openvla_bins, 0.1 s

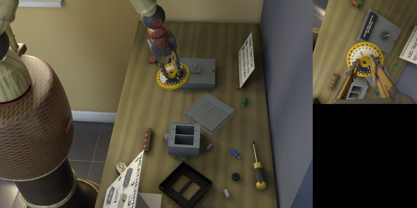R 59 -128 1499, 25 59 76, 91 -42 3, 34. Base. Camera 2055, -5 -67 -74

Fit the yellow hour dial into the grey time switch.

136 121 134 132 137 139 45 128 128 128
